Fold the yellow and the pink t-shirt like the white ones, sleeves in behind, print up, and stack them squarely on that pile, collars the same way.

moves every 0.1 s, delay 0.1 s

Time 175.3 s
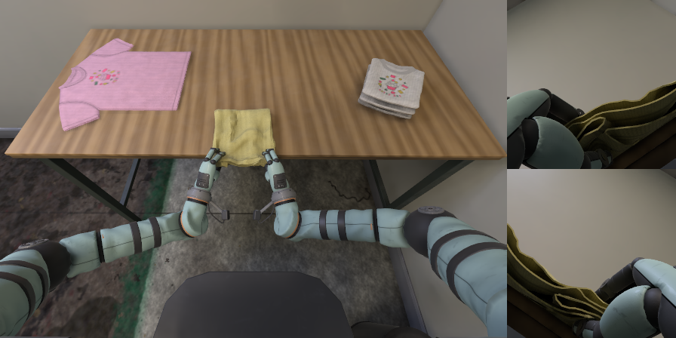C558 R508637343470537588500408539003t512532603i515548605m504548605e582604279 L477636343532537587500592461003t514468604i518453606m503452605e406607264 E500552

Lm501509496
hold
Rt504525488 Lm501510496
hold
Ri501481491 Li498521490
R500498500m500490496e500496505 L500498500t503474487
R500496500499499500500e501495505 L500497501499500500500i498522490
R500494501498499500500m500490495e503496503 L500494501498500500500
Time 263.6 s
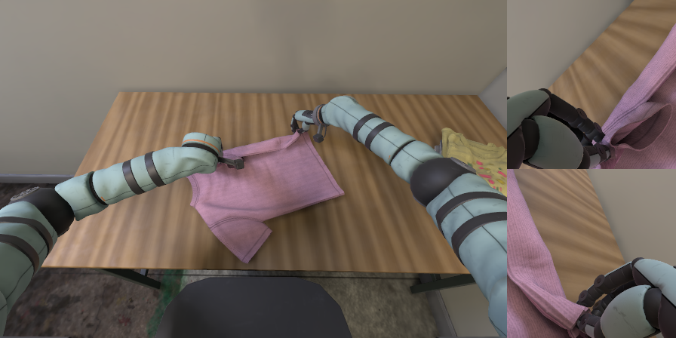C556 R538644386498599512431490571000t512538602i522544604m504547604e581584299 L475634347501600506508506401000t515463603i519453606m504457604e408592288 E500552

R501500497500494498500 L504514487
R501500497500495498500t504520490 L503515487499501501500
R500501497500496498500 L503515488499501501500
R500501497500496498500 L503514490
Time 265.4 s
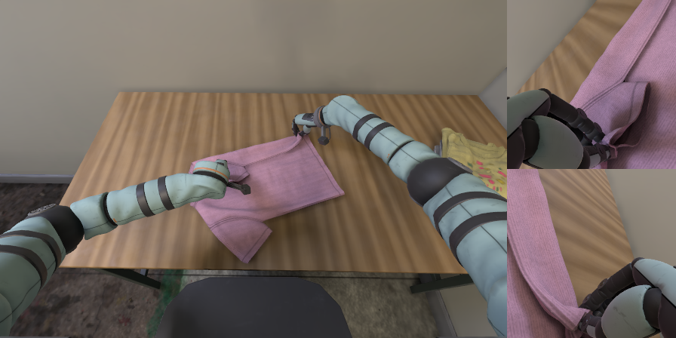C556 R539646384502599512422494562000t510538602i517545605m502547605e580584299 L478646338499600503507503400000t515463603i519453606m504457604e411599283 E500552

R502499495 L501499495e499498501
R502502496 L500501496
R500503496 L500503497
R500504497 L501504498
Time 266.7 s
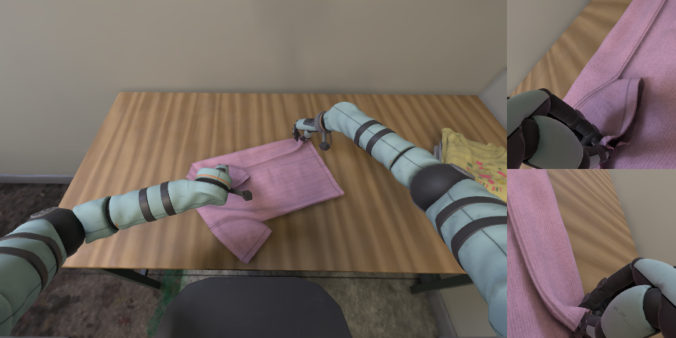C556 R540649382502599512422494562000t510538602i518545605m503547605e582586297 L479649335499600503507503400000t514464603i517452606m504457604e411600282 E500552

R501499497t503490502i499505500m501503500 L500500497i501497500m500493502
R501499497t501489501i500509501m500507501 L500499497t499509501i501494500m500494501
R502499497t500496501i500503501m500504501 L499499497t500503500i500498500m500499500
R502498497t499495500i500505500m500508500 L499499497501500500500t500503500i500496500m500497500
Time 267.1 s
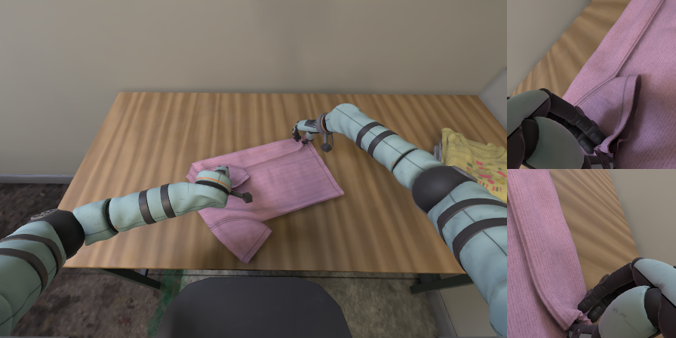C556 R541650381501599512422493562015t513525604i517553605m504553605e583587296 L479649334499600504507504400014t512474605i518448605m503447606e411601281 E500552

R501498497t499499500i500502500m500504500 L500499497t500501500i500498500m500498500
R501498497t500495500i500505500m500506500e503498501 Lt500504500i500496500m500496500
R502498498501500500500t500498500i500502500m500501500e503498501 L500498497t500502500i500498500m500498500
R502498498t500495500i500505500m500503500 L500498497t500504500i500496500m500496500
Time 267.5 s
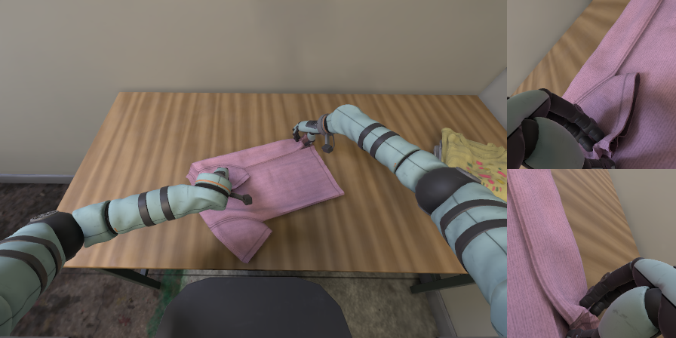C556 R542650380501599512422493562024t513522605i518558605m504560605e584587296 L479650334499600504507505400020t512477605i518445605m503445605e411601281 E500552

R502498497t500498500i500502500m499500500 Lt500502500i500498500m500498500
Rt500494500i500505500m500504500 L500499497501500500500t500504500i500496500m500496500
R501498497t500497500i500502500m500501500 L500499497t501502500i500498500m500498500
R502498497500500501500t500494500i500505500m500505500 L500499497t501504500i500496500m500496500
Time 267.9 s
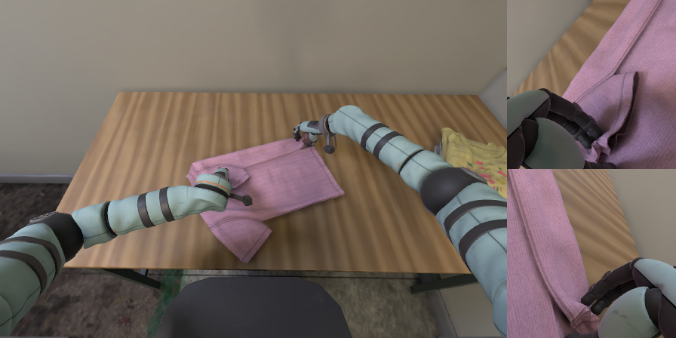C556 R543649380501599513422493562031t513518605i518562605m503562605e586587295 L479649333499600505507505400027t512480605i518441605m503441605e411601280 E500552

R502499497t500495500 L500499497
Rt500495500m500503500
Rt500496500 Lt500501500
hold
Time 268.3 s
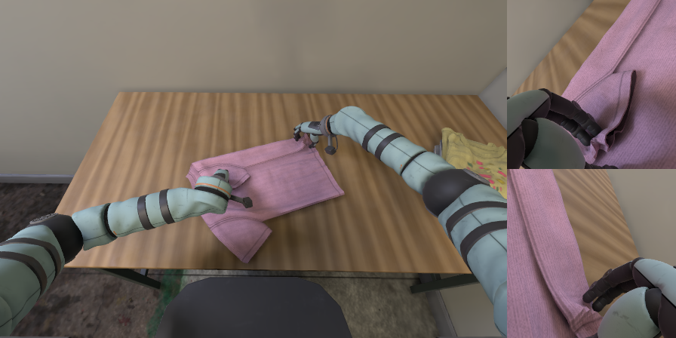C556 R544650379500599513422492562041t512513605i518566605m503567605e587587295 L479649332499600505507505400034t513483605i518437605m503438605e411602280 E500552

hold
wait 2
R500495498t501498500 L500495499
R500491498 L500491498
R499487498t500501500 L500487498
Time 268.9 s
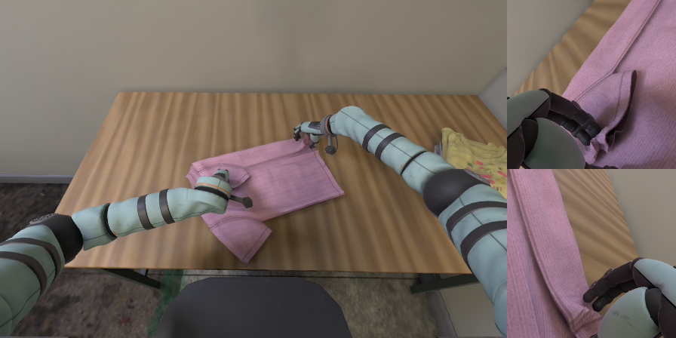C556 R544649379500599512422492562043t513511605i518566605m503567605e587587295 L479649332499600505507505400034t513484605i518437605m503437605e411602280 E500552

R499484497 L499485498
R499485497 L499486498e498496503
R499487497 L499488497e498496503
R498489495500499500500t500501500 L498490495
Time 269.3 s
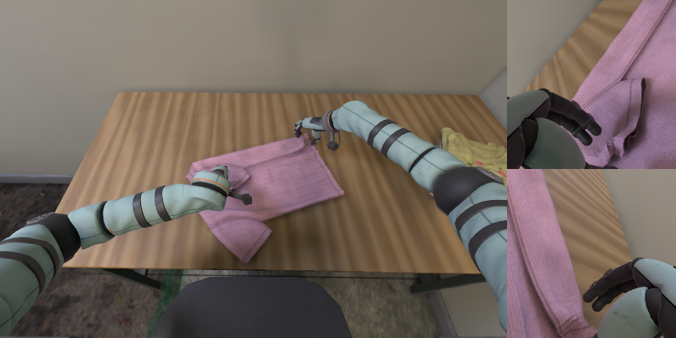C556 R544644378500599513422492562043t513511605i518566605m503567605e590585294 L479644331499600505507505400034t513484605i518437605m503437605e410601280 E500552

R496492491500498500500i500499500 L496492493
R493494487499498501500t500501500m500499500 L493494488
R491494484498497501500 L490495484
R489494480498496500500t500501500 L488495482
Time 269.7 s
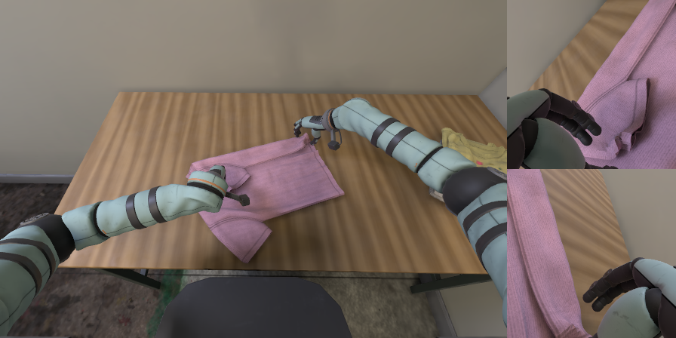C556 R542641376500599512421492561042t513512605i518566605m503567605e593584293 L477641329499600505507505400034t513484605i518437605m503437605e408601279 E500552

R488494478498495501500 L486495480
R487495476497495501500t500501500 L486495478e484498488
R486496476497495501500i500499500 L485496478
R487496477497495501500m500499500 L485497479
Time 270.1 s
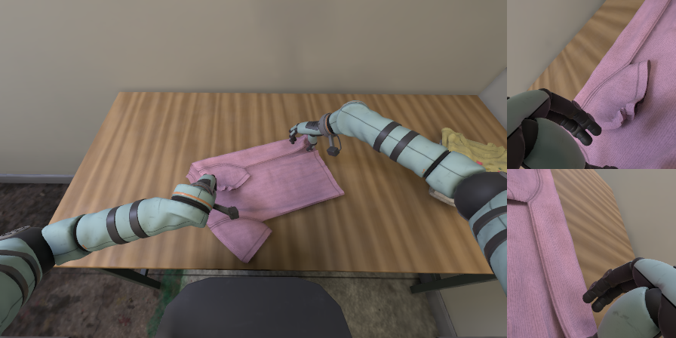C556 R537639366498600509417494555041t513512605i518566605m503566605e597584291 L471639320499600506507506400034t513484605i518437605m503437605e401601273 E500552

R487496478497495501500t500501500 L486497480499500499500
R488496480497496501500 L488497482
R491497483498497501500i500499500 L490498485
R494498488498497501500i500499500 L493498489
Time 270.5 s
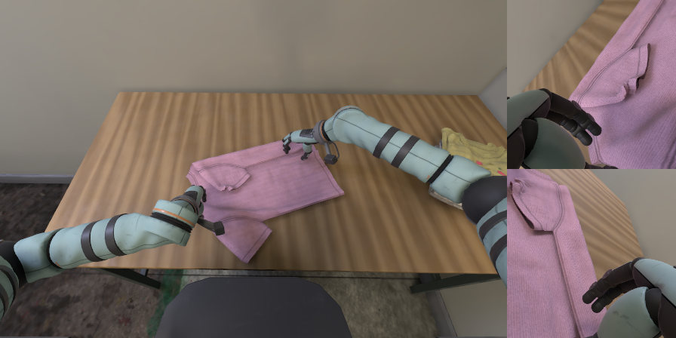C556 R532638358497600505414495550039t513513605i518565605m503565605e600584289 L466638313500600505507505400034t513484605i518437605m503437605e394600267 E500552

R496498492i501500500 L496498492
R498498496i500501500
R499499498 L499499498
hold
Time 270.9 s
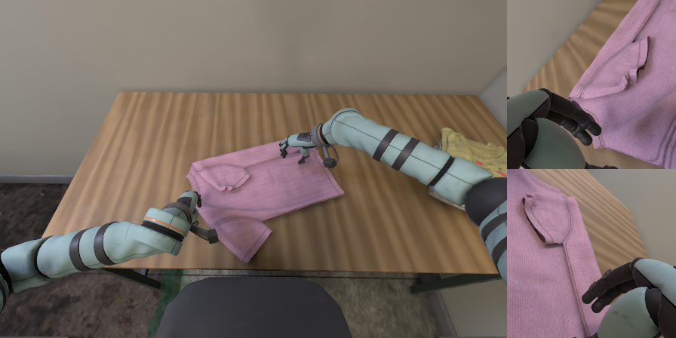C556 R529638353496600503412495547039t513513605i518565605m503565605e600584289 L463638308500600505507505400034t513484605i518437605m503437605e392600264 E500552

hold
B500499500
B496493500
B488481500
B480468500
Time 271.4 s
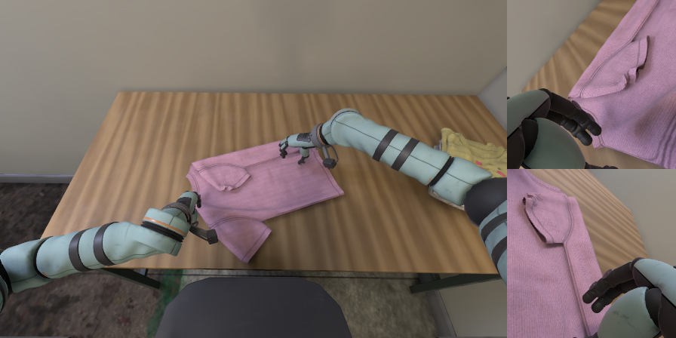C556 R530638353496600502412495547039t513513605i518565605m503565605e602584288 L464638308500600504507504400034t513484605i518437605m503437605e393599263 E500552

B475458500
B472453500
B472454500
R498499501 B476460500
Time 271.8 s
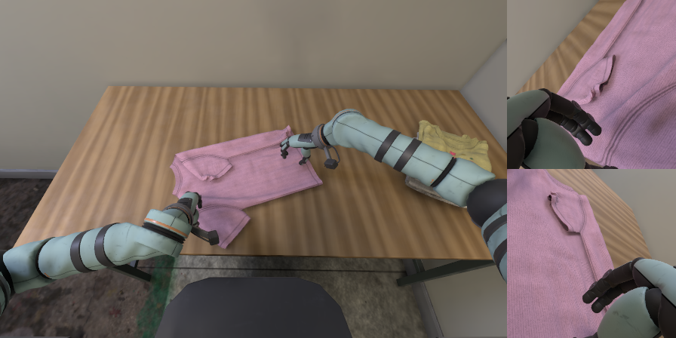C556 R530637353495600503412495547039t513513605i518565605m503565605e601584288 L464637308500600505507505400034t513484605i518437605m503437605e393600264 E500552

B482470500
B489483500
L495500502
hold
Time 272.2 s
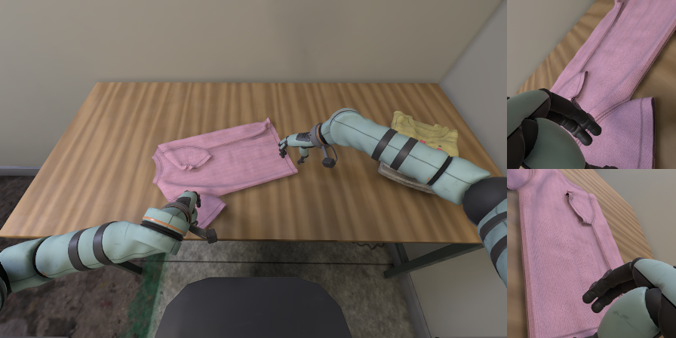C555 R528638354495600503412494547039t513513605i518565605m503565605e597584290 L462637309499600505507505400034t513484605i518437605m503437605e389599265 E500552

hold
hold
hold
hold
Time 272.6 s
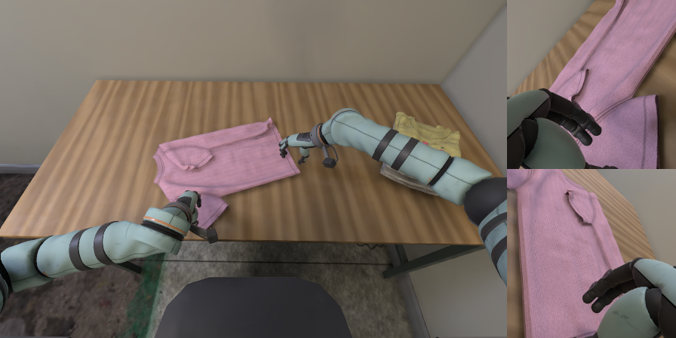C556 R530638353496600502412495547039t513513605i518565605m503565605e601584288 L464638308500600504507504400034t513484605i518437605m503437605e393599263 E500552

hold
hold
hold
R499502499 L499502499
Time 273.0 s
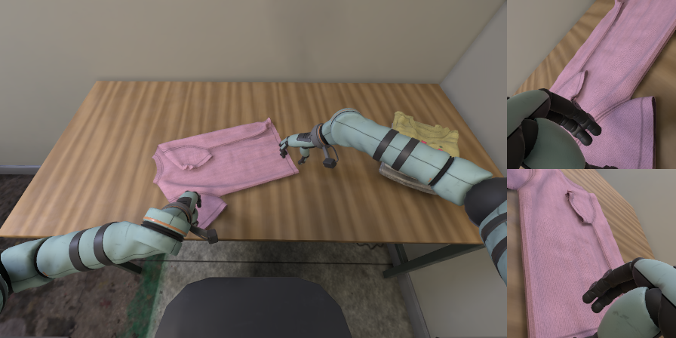C556 R529638353495600503412495547039t513513605i518565605m503565605e600584289 L463638308500600505507505400034t513484605i518437605m503437605e392600264 E500552

R500506499 L500506499
R500512499 L501512499
R499516500 L501516499
R498517500 L500517499
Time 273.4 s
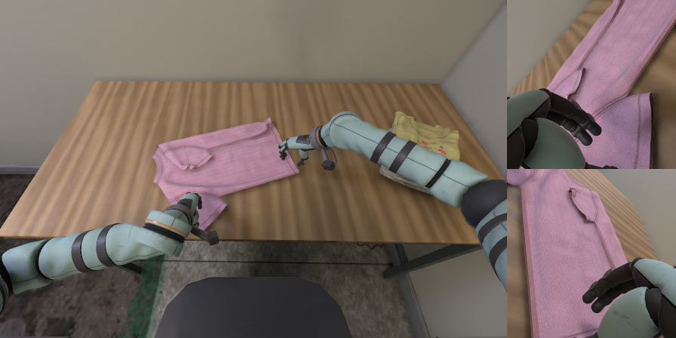C556 R529641353496600502412495547039t513513605i518565605m503565605e599586288 L463641308500600505507505400034t513484605i518437605m503437605e392600263 E500552

R498516500 L499517499
R499513500 L499513499
R499508499 L500508499e500499502
R500503499 L500503499
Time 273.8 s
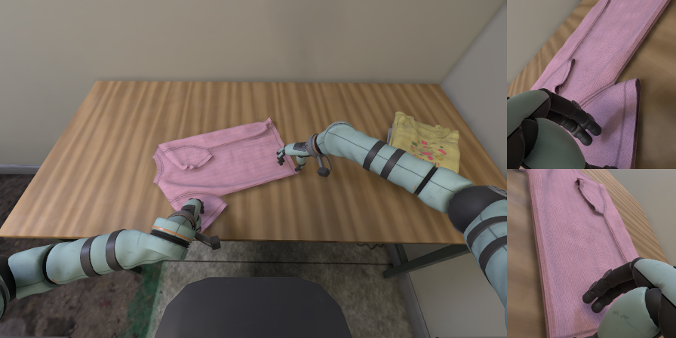C556 R529649354495600502412495547039t513513605i518565605m503565605e596589288 L463648308500600505507505400034t513484605i518437605m503437605e393601262 E500552

R500500499
hold
L500499499
hold
R500500499t499501500 L500500499
L500501499
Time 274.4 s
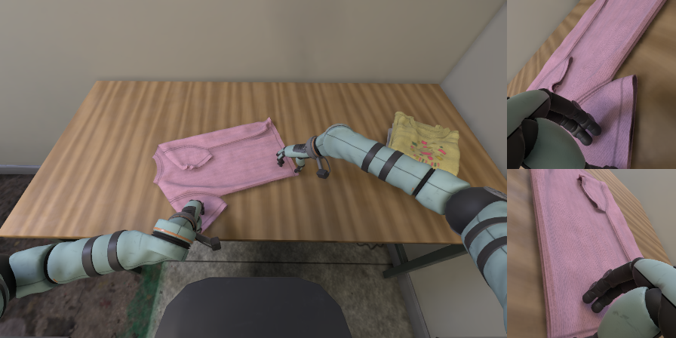C556 R528650354496600503412495547039t513514605i518565605m503565605e596590288 L463650308500600505507505400034t513484605i518437605m503437605e393601262 E500552

R500501499 L500501499
L500501499
L500502500
R500501500t500501500
